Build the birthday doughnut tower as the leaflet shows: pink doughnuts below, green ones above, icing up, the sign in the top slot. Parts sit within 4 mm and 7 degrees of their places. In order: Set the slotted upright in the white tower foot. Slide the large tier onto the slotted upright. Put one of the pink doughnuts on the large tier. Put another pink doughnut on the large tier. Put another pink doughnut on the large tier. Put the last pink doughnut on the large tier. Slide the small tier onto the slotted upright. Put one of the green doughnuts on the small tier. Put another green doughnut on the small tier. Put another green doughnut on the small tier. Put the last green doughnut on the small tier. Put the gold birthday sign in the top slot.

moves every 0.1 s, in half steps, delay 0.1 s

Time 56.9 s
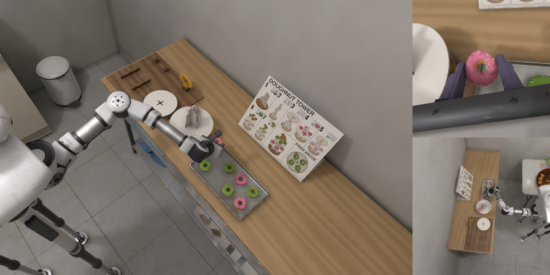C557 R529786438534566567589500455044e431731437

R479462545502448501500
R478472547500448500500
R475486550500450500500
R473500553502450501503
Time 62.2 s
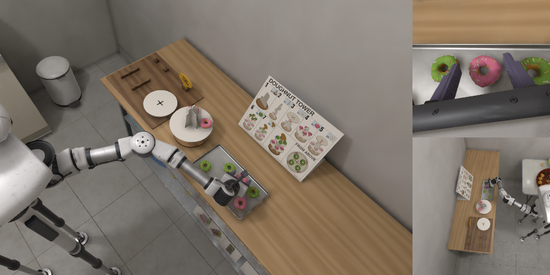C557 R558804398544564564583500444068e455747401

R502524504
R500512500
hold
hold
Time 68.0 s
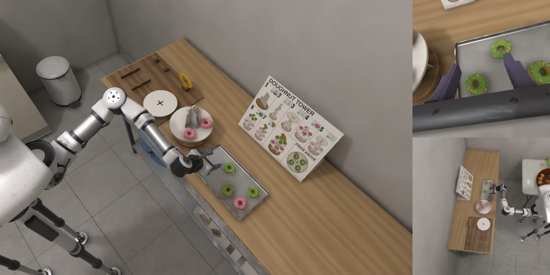C557 R529784404559565548562500422068e432730436

R560536409501522498500
R560534409501522498500
R562534408500524497500
R562534411498524499500
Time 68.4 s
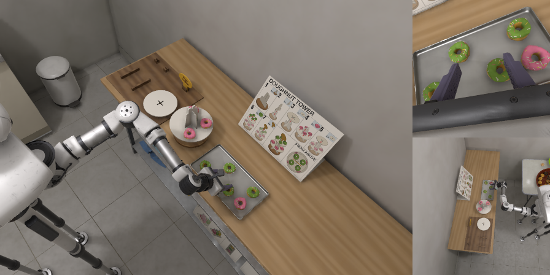C557 R542791385566564538549500413068e443737424

R558532415500522500500e540528442
R545526433500516500500e529516451
R528518456500510497500e519512466
R514508478500506497500e507506485
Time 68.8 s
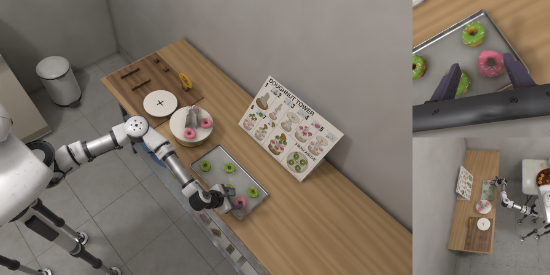C557 R553798369571564529537501407068e450741413

Re501504498
hold
hold
R508506507
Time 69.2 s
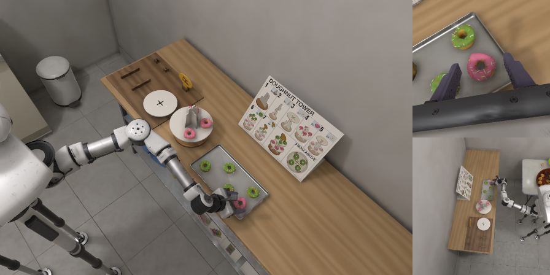C557 R554798367572564527535500406068e450742413

R514514512
R515526513499500502500
R514536512
R508532509
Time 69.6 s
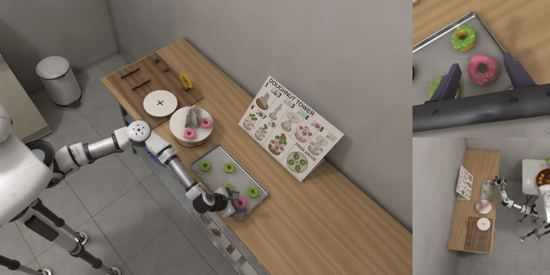C557 R556802369572564527535500406068e450745413

R502524504
R502510501
R500504500
hold
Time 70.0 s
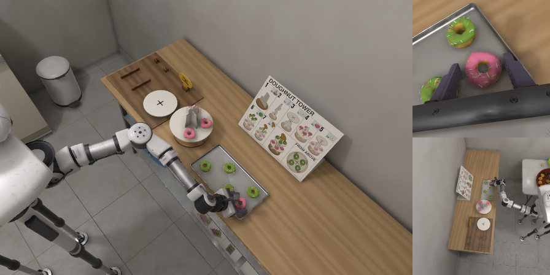C557 R557807370572564527535500406068e450747413

R500500500500500500478
hold
R500500500
hold
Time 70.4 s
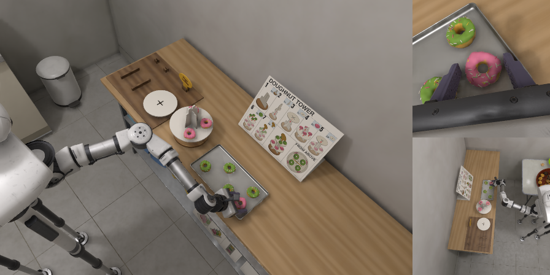C557 R557807370572564527535500406059e450747413

hold
hold
hold
hold
R500482500
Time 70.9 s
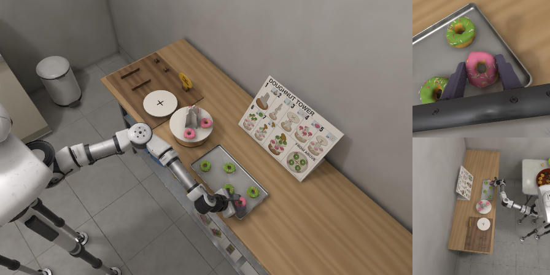C557 R557807370572564527535500406047e450747413

R497462503
R479444519500504500500
R457442534500508500500
R438452552500512500500
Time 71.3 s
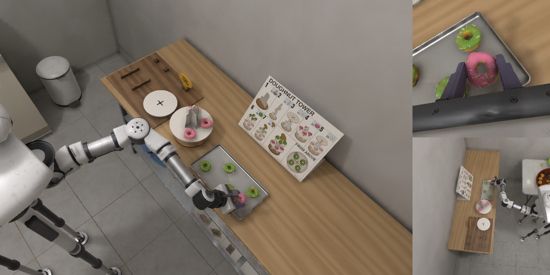C557 R553797373573564525533500406047e446741420

R429466560502514501500e432458587
R424474563500516503500e422460586
R422474565499516502500e415466582
R421474566499514502500e409470577
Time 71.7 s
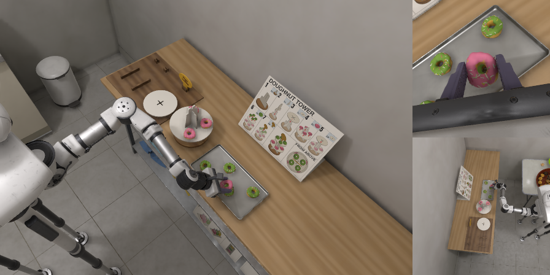C557 R537790387575564517522500402047e430733438

R421474566500514503500e403468569
R421474564500516503500e399470561
R421476564499516502500e390470556
R421474564500516500500e384468548
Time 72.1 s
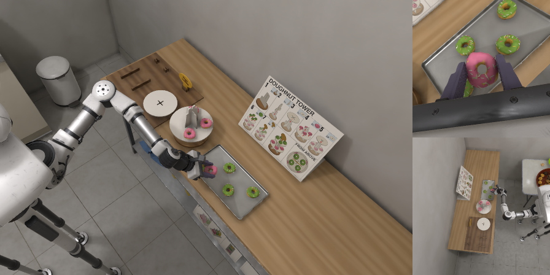C557 R520784400576565509511500401047e409726452

R422476565500516500500e381492545
R424478566499516502500e380510541
R424482569499516502500e377502528
R427484572499516502500
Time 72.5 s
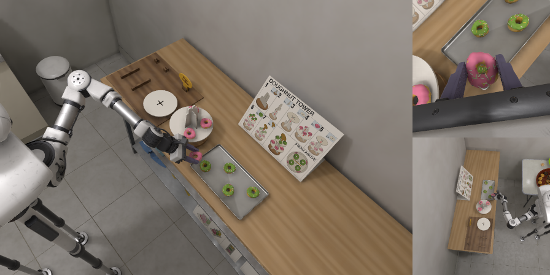C557 R503779415576565500500500400047e383725460

R430488574499516502500
R432494578500514500500
R433500580500514500500
R436500580499516502500
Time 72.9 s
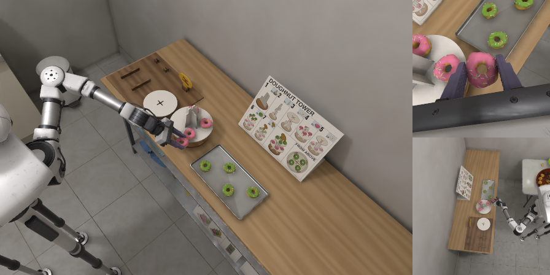C557 R488777431575565492489500401047e359723460

R438500581500516503500
R443502583502516501500
R455508585500518500500
R489516586500520500500
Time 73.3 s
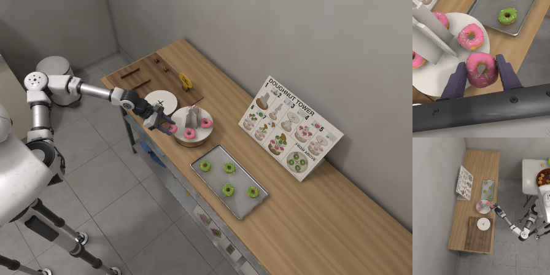C557 R476778449573566483477500403047e344736461

R522524578502518501500
R538522554502514501500
R531516532500508500500
R517506514
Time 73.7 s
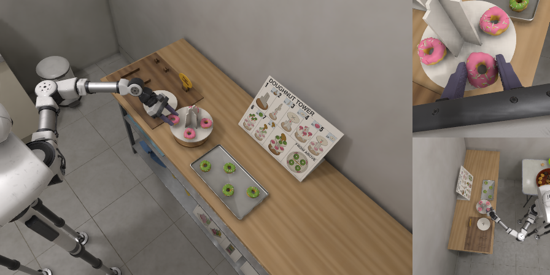C557 R482782462571566475467500406047e351748464

R506502505502500501500
hold
hold
R507508501
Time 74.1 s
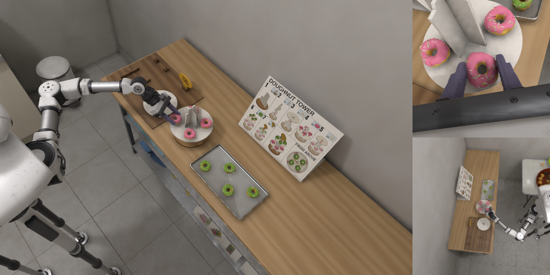C557 R482783462571566475467500406047e352748464

R511514502
R510518501
R504514501500500500518
R502508501
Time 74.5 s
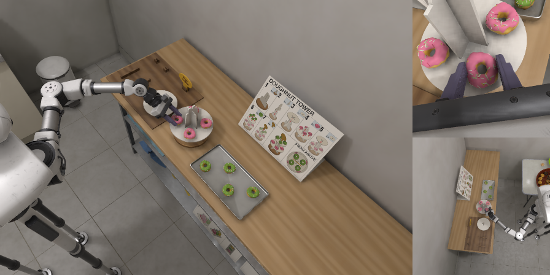C557 R484786463570567475467500406047e354749464

R500504500
hold
hold
hold
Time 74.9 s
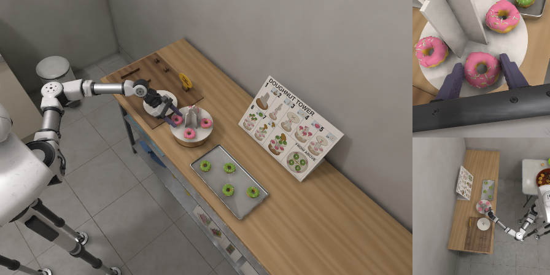C557 R484786463570567475467500406065e354749464

hold
hold
R500480500
R500458500498500499460
R489446501491492495460
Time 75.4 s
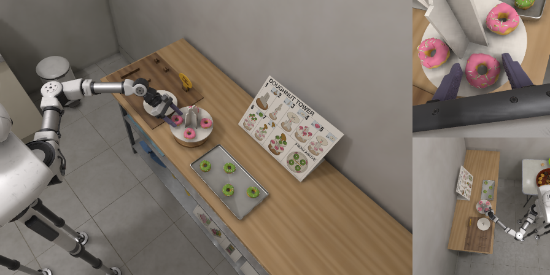C557 R484782463571566475467500406065e354748464

R476448500482484490460
R460462500472476484500
R452480501465470480500
R448492502462466477460
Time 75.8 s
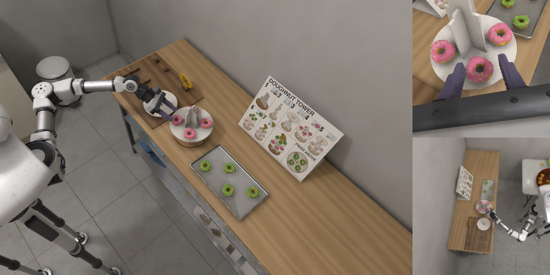C557 R477774463581554477482485403039e341751461

R445494502462466477500
R445494502462468477500
R446494504462468477500
R451502508462468477500
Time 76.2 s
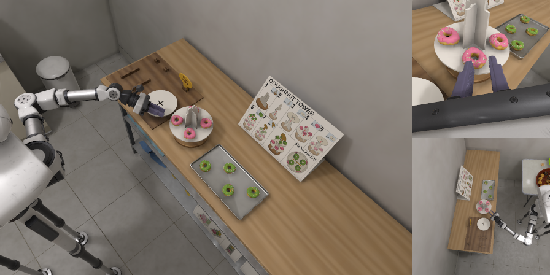C557 R465773464593533486502459409015e322760452

R454510513462466477500
R460520518463466478500
R466530524463468478500
R468536528462468477500
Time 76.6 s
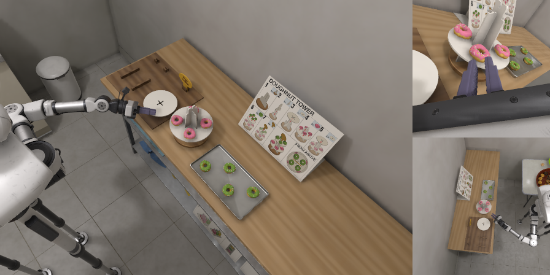C557 R456777467599516504513434426013e311766443

R467540529460466479500
R467540529462466480500
R467540529463466478500
R467542529463466478500
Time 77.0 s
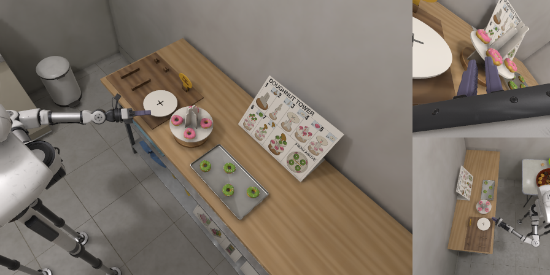C557 R449785474597503526516414452013e306769438

R467542529462466477500
R465542531463466478500
R464542529462468480500
R466540526466470481500
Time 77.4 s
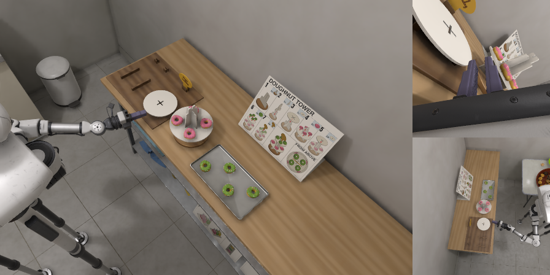C557 R441794480588499548509402481013e303777432

R472536523470474482500e500534482
R480526517478480489500e501520490
R486516509485486493500e501514493
R495508503
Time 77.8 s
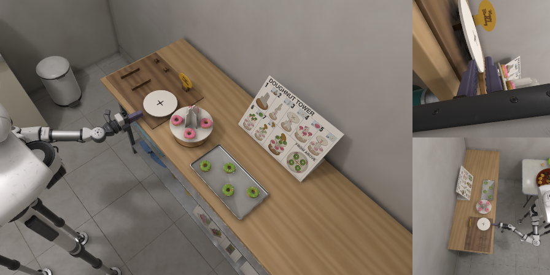C557 R436800484579500561501400499013e303783429

hold
R500500500
hold
R500500503
R506506511
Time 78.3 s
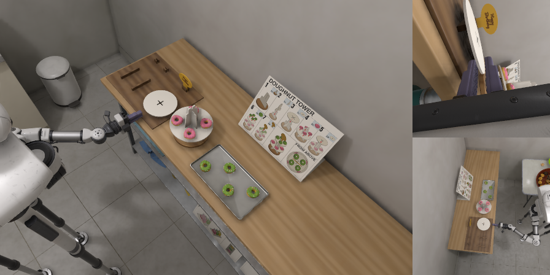C557 R436801484578500562500400500013e303784429

R513512519500498500500
R519512524
R520506523
R521502521
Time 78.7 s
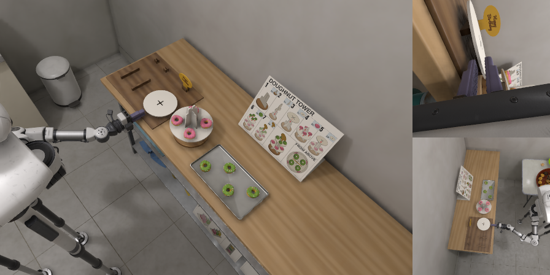C557 R439803488578500563500400500013e307786432

R522502517
R518502516
R515500513
hold
